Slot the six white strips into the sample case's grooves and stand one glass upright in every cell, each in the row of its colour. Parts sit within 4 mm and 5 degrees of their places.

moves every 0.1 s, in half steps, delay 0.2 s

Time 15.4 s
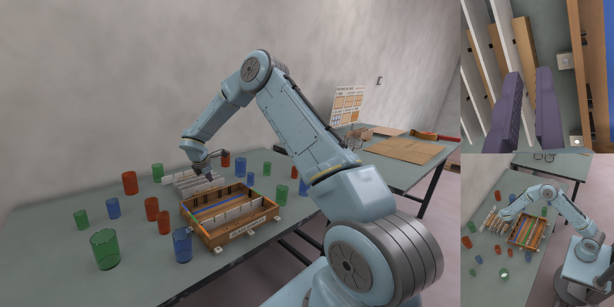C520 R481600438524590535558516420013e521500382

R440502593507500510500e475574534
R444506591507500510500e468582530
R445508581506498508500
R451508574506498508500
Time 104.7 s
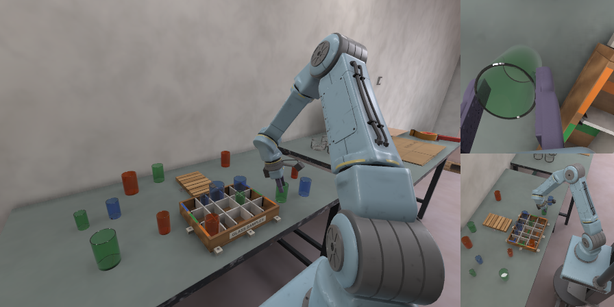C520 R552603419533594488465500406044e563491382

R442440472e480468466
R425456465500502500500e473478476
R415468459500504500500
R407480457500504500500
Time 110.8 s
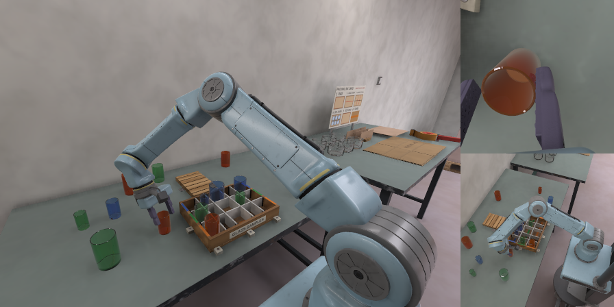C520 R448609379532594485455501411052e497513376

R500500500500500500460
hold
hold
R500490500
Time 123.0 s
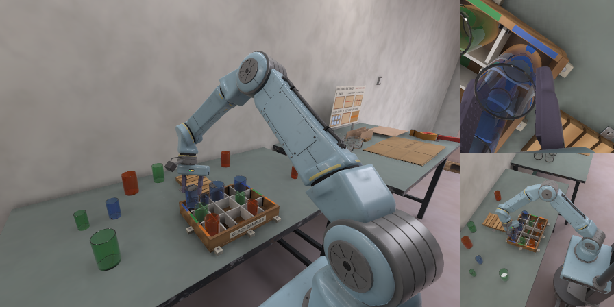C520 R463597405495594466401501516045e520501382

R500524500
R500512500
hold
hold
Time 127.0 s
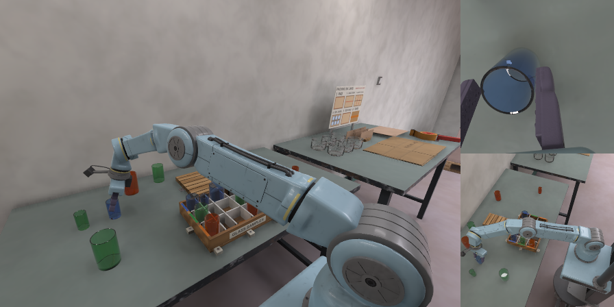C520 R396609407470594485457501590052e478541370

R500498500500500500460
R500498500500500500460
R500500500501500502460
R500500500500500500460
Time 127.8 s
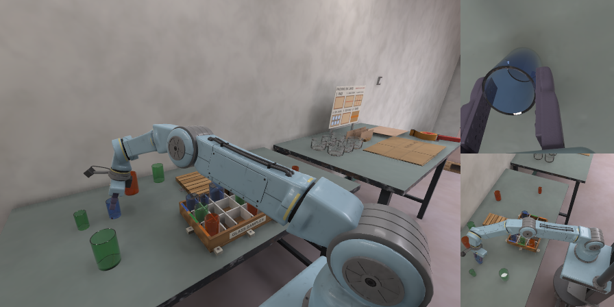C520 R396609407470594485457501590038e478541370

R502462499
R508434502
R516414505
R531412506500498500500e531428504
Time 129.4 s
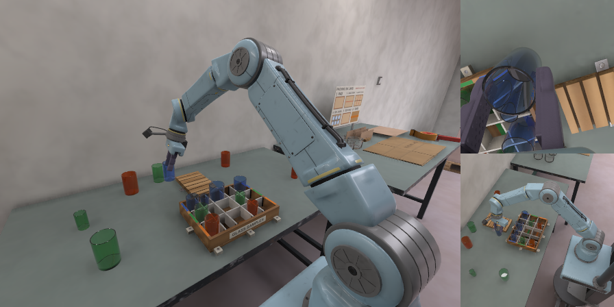C520 R448577419469594485456500590038e514495374

R604500526
R604500526499498498500
R606502525
R605506528
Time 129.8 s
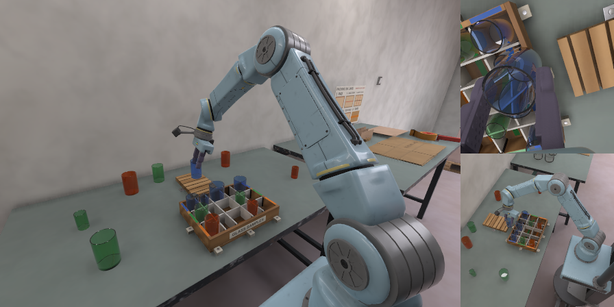C520 R472577425470594485456500590038e529489375

R602508525500500500500
R578514520
R549516512
R523512506
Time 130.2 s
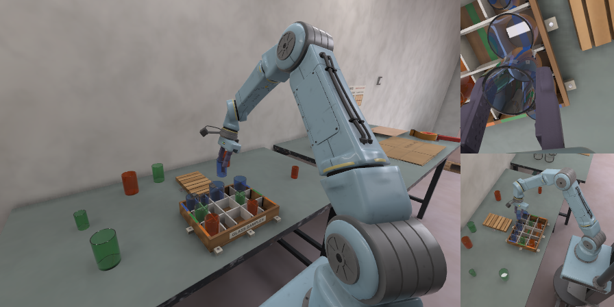C520 R494578430470594485455500589038e541487376

R508504502
hold
R500500500
R500502500
R500512500
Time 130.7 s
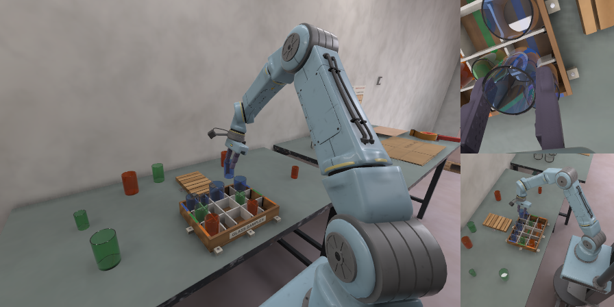C520 R499580431470594485455500589038e544487378

R503526501
R503542501e507520521
R501552502
R500554500
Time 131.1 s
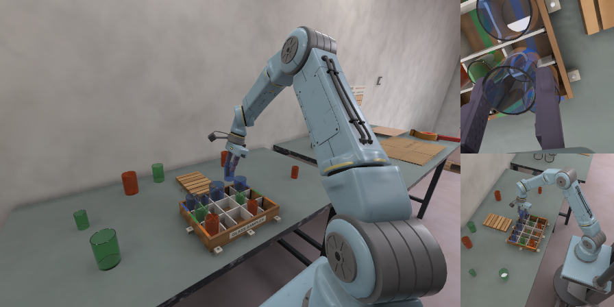C520 R499585431470594485455500589038e544488379

R499552498
R500542500
R501534502
R500538500
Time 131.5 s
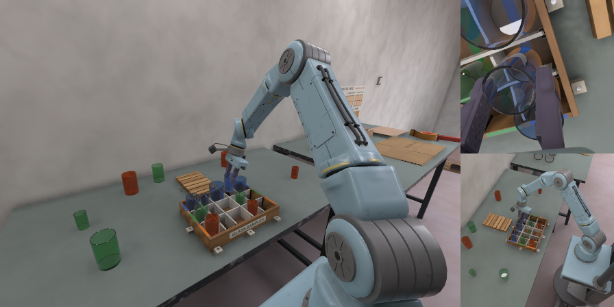C520 R499595431470594485455500589038e545494384

R500542500
R500538500
R500526500
R499512498
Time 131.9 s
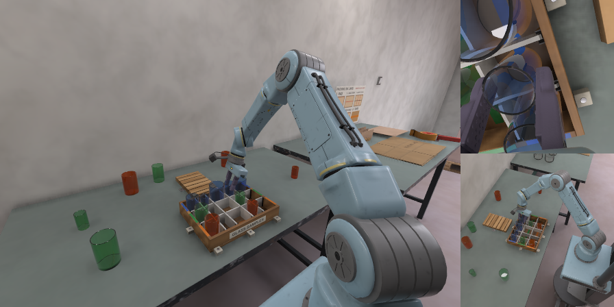C520 R499605431470594485455500589038e544499388

hold
R500504500501500502500
hold
hold
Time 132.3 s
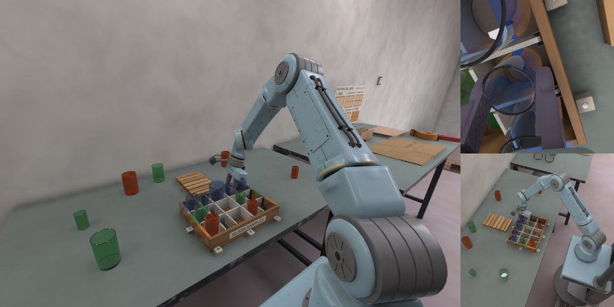C520 R499607431470594485455500589038e544500389

R499504498500500500510
R499504498500500500508
hold
hold
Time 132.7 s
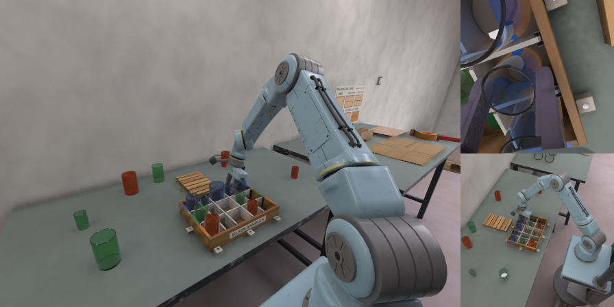C520 R499607431470594484455501589043e544500389

R498496501
R499482503
R497462504
R490442507501502502500
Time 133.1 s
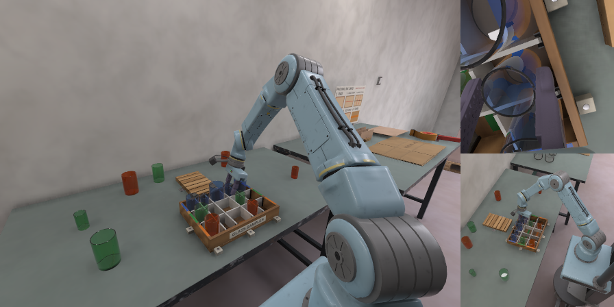C520 R499607431470594484455500589046e544501389

R477432512498508505500
R450444526496516509500
R426464539493524513518
R412486544494530514500
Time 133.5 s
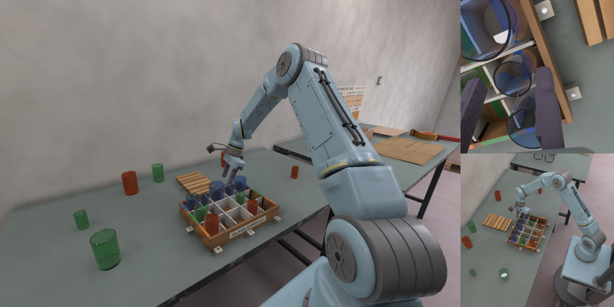C520 R495594434467593485459500591046e543495385

R410494548496532518500e473538526
R410498548497532520500e475540525
R416500547497532520500e472540519
R418498546499532519500e468538517
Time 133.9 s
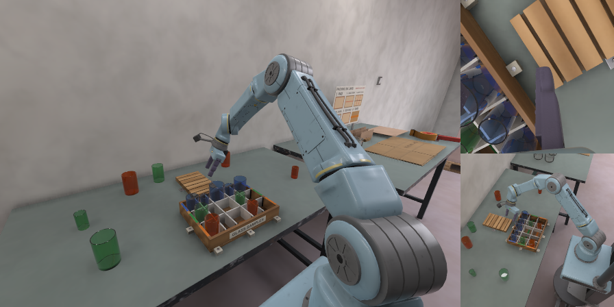C520 R476591444453588491480500598064e537501388

R419498547499534519500e467538515
R419498547501534520500
R416500547503534519500
R419500547503532519500
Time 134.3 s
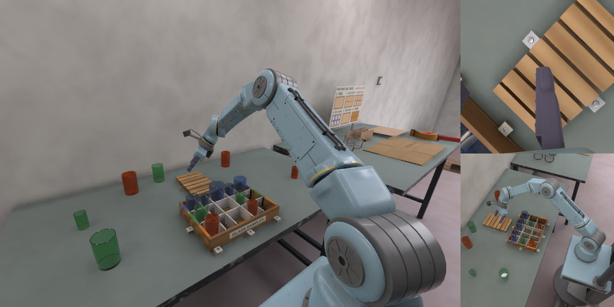C520 R458590454441581503504500600064e530509392

R418500550503532519500
R414498552506534520500
R412500551508534519500
R419506552507530514500
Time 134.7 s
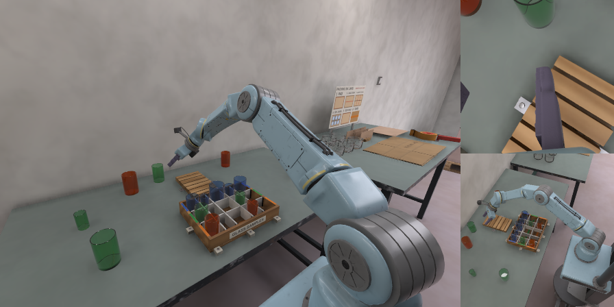C520 R440590464433572520528500596064e520519394

R422512550507526512500
R439520539505516509500
R465530523
R484526513503502501500
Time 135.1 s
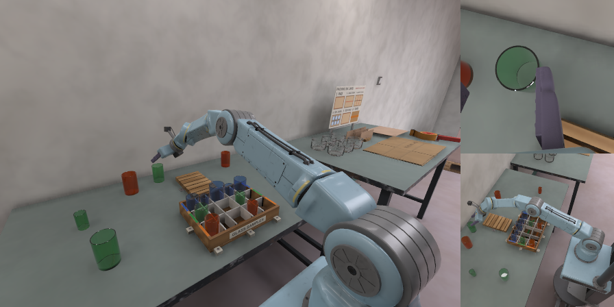C520 R422591474432563536547500588064e505534392

hold
hold
hold
hold
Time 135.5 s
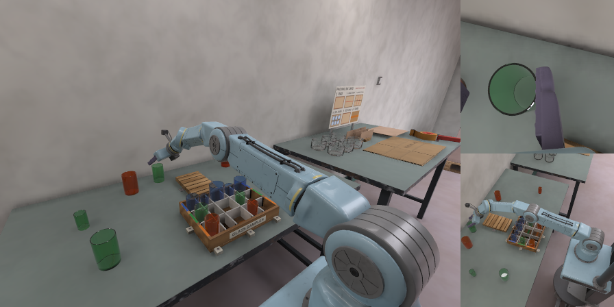C520 R419595477432562538548499588064e500546392

hold
R498514501
R497528499
R497534499
R499528498
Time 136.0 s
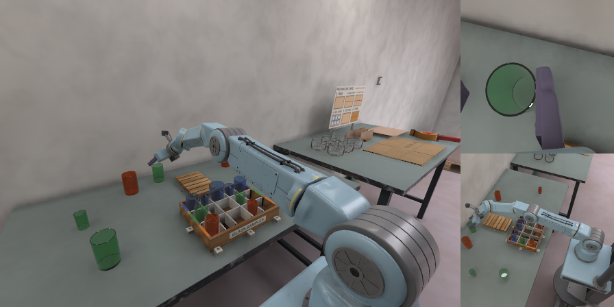C520 R419596477432562538548499588064e500547392

R498528496
R498526496
R499514498
R500504500
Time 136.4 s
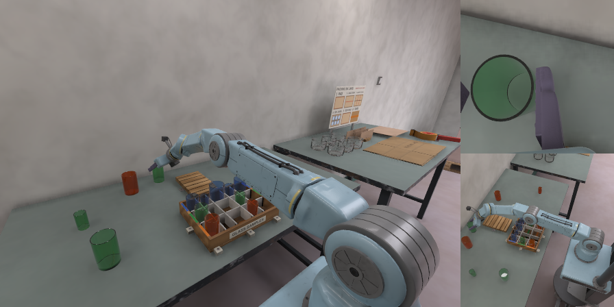C520 R418603476432562538548499588064e500551393

hold
R500500500500500500460
R500500500500500500460
R500500500500500500460
R500500500500500500460
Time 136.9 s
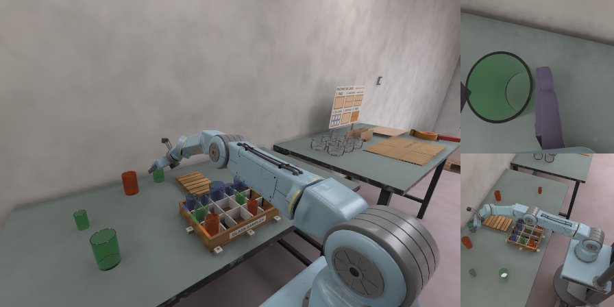C520 R418604476432562538548499588063e500552393

R500500500500500500490
R500500500500500500490
R500492500500500500490
R500474500
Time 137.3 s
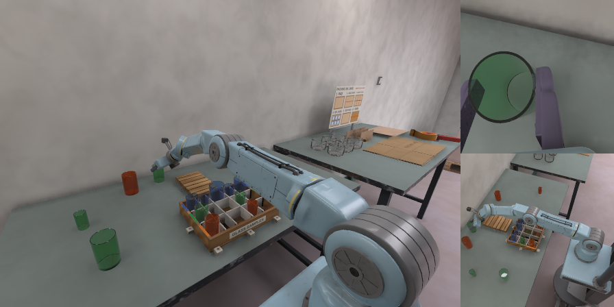C520 R418604476432562538548499588050e500552393

R504448498500498500500
R511424494500494500500
R523416488500492500500
R535418481498492501500
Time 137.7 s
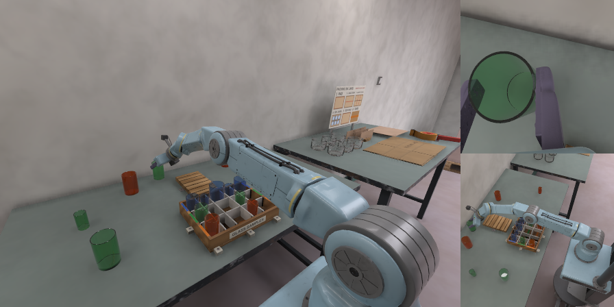C520 R418599476431562538548499588050e500547392

R548430475498492501500
R559444471500492500500
R574458465500492500500e584410501
R585470460500490500500e599420504
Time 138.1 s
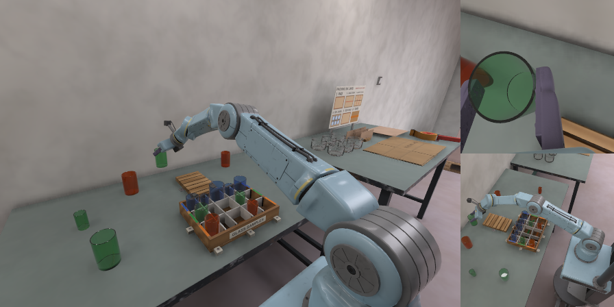C520 R424583473429562534543499590050e509527392

R595480457500488500500
R596490454500488500500
R597498453500488500500
R597500456500488500500
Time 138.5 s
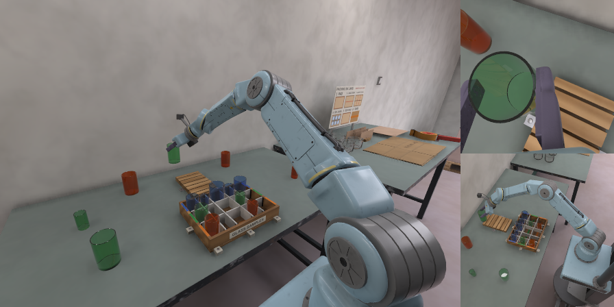C520 R441575465427562530537499593050e529509392

R597500456498488501500
R599500457498490501500
R601502456500490500500
R597502456500488500500e592484481
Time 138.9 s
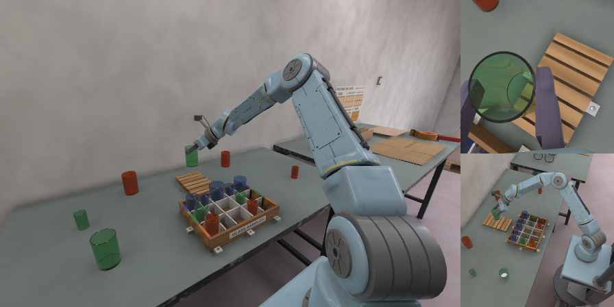C520 R465574454425562523528499596050e551500390

R597502458500488500500e589486476
R600502458500490500500e583486469
R597502458498490501500e577486466
R599504457497490499500e575486462
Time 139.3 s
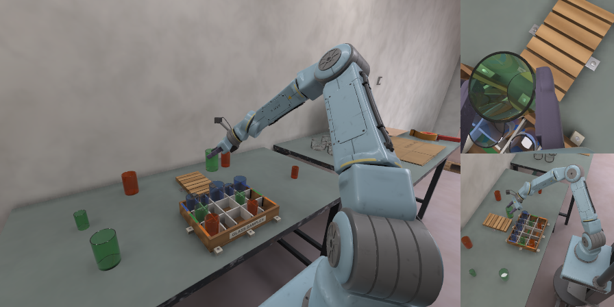C520 R487574444423562516520499598050e572496385

R597506458500492500500
R596508458500492500500
R583512465500492500500
R561516474500494500500
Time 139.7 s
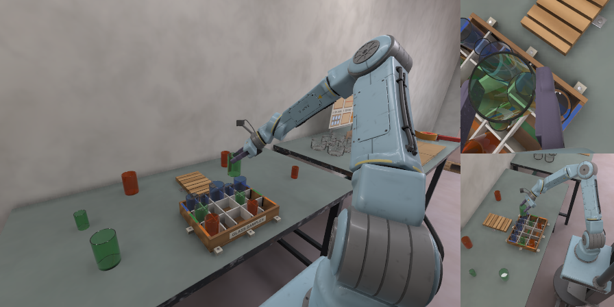C520 R508575434422562511513499599050e588493377

R535516486
R515508494
hold
hold
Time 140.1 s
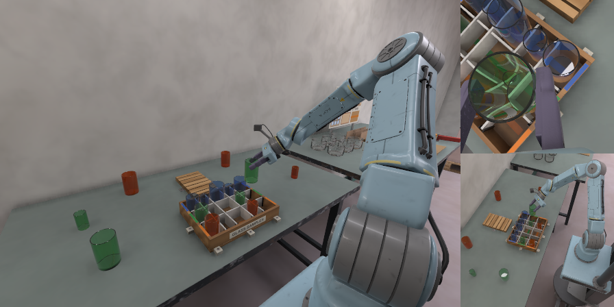C520 R521578427422562508509499600050e597493372

R500512500498500501500
R499526498
R499540498497500499500
R500548500
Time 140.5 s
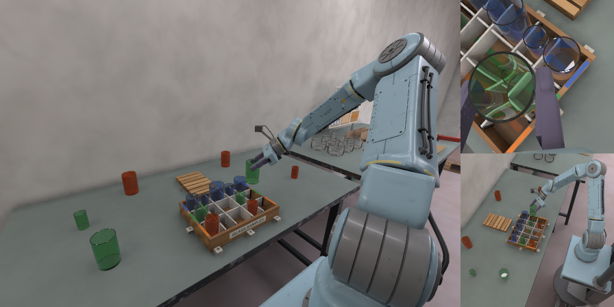C520 R522578427422562508509499600050e598494373

R501550502
R500546500
R500538500
R500534500
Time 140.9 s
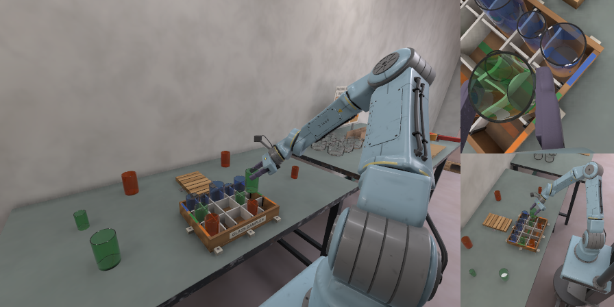C520 R522589427422562507509501600050e600500378

R501538502
R500542500
R500534500
R500522500e515528510
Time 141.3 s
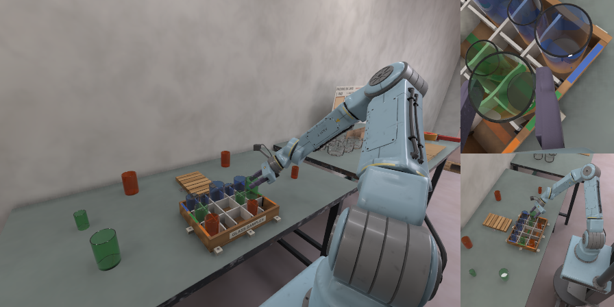C520 R522596427422562506509501600050e602507382

R501510502e512518505
Re504506500
R500502500
hold
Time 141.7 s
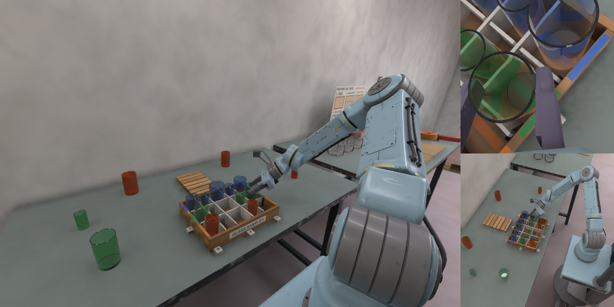C520 R521603427422562506509501600050e604513384

R500502500501500502510
R500502500501500502508
hold
R499500498
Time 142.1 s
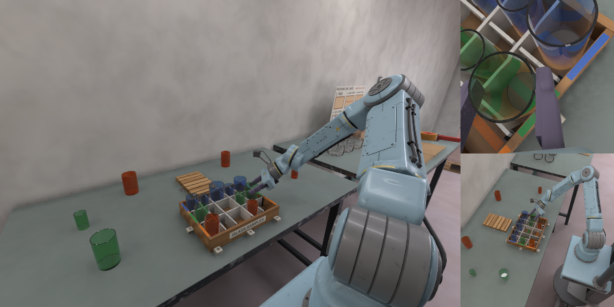C520 R522603427422562506509501600050e605513384

R500496500
R500484500
R499468503
R498458510497502499500
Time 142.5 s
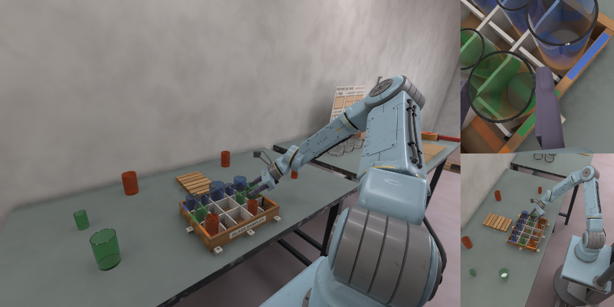C520 R522603427422562506509501600058e605514384

R495458521495506498500
R488468545493512499500
R480478574490518498506
R475486595487522498500
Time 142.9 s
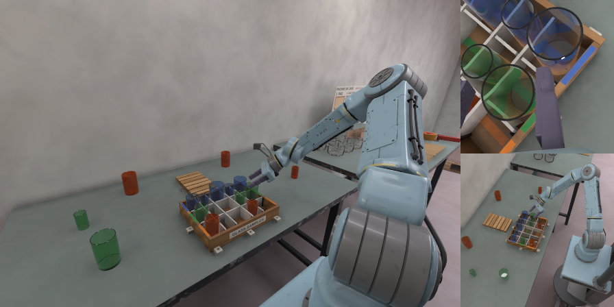C520 R521595429422562507511503599058e601506382

R474492597487524498500
R475496599490526498500
R476500603495528498500
R476500603496530497500
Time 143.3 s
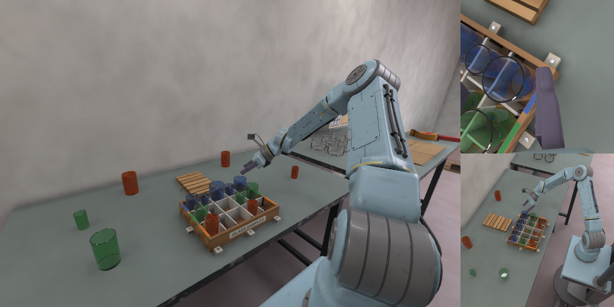C520 R517591448425564513526511596064e588505387

R477500603499530498500
R476500601502528499500
R478502604506530499500
R478502604509530500500
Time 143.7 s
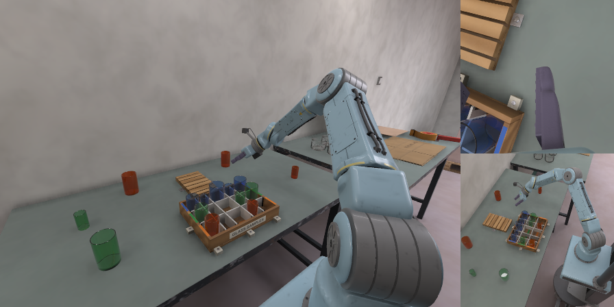C520 R512591468429566525544513589064e573510395

R479502606512530501500
R478504604514528501500
R479504602517528502500
R482508593515524503500
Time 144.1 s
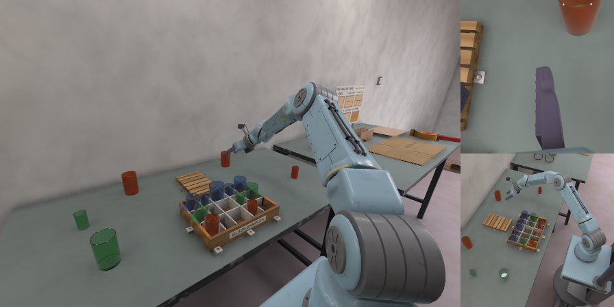C520 R506591493438564545564508577064e560519401

R485512587515522503500
R489516574515518503500
R494522553511514503500
R498520530508508502500
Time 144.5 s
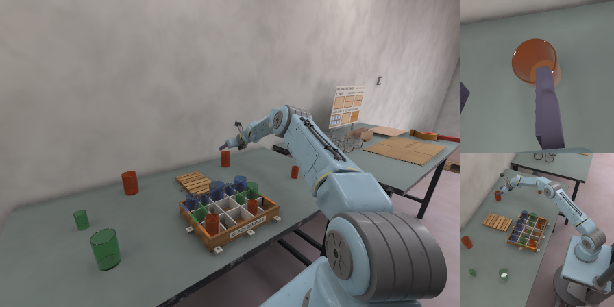C520 R502591512445558560575503566064e547536407

R500512513504504500500
R502502504
hold
hold
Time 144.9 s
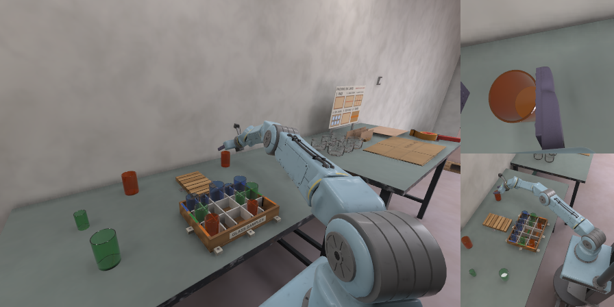C520 R500595521449552568580499560064e543549408

hold
R501514497
R501528497
R499534498
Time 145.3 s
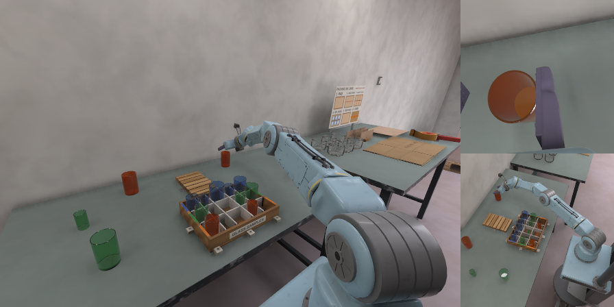C520 R500594521449552569580499560064e542549408

R496532497
R496526497
R499524498
R500516500
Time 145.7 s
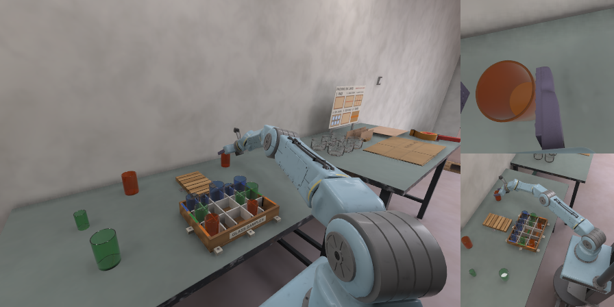C520 R500600521449552569580499560064e543552409

hold
hold
R500500500500500500460
R500500500500500500460
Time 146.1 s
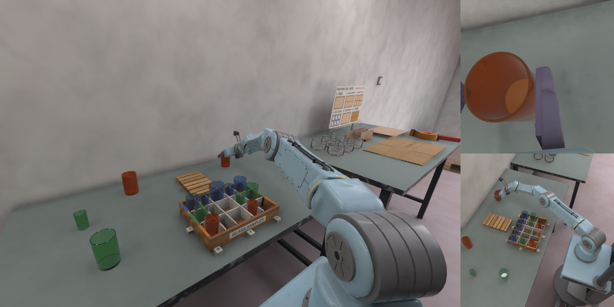C520 R499604521449552569580499560064e543554409

R500500500500500500460
R500498500500500500460
R500500500500500500490
R500500500500500500490
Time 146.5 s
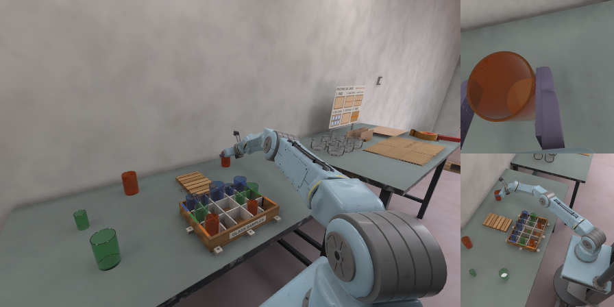C520 R499604521449552569580499560051e543554409

R500496500500500500490
R499482498
R500460496500496500500
R503432489500490500500
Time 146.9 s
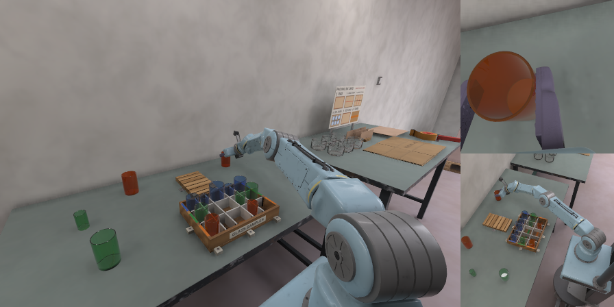C520 R499604521450552569580499560051e543554409

R505412479500488500500
R511410460501486502500e548398484
R515418442500482500500e567392476
R522438427500480500500e576400469
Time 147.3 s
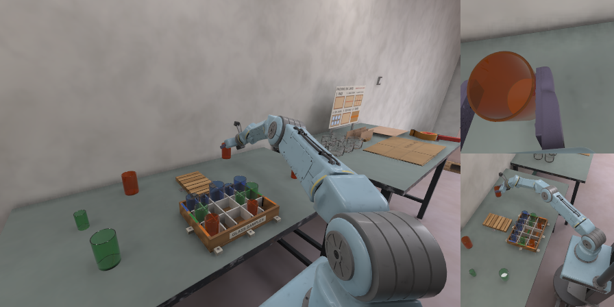C520 R500591518446552566577499564051e546542408

R522454414498480501500e582410463
R527470402498480501500
R531482396500478500500
R533492392500478500500
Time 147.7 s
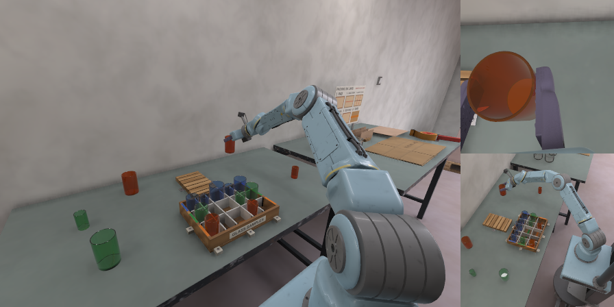C520 R505576500436552557566499575051e562520401

R534498389500478500500
R533500392500476500500
R533502392500476500500
R535504391498478501500
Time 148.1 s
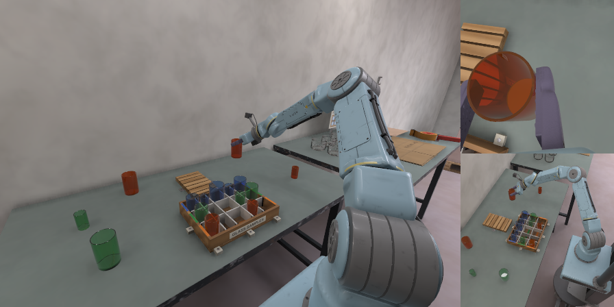C520 R512574477428552546553499585051e582509392

R533504392498478501500e570482452
R535502391500478500500e564484450
R535502391500478500500e558482447
R533504392497478499500e552484448
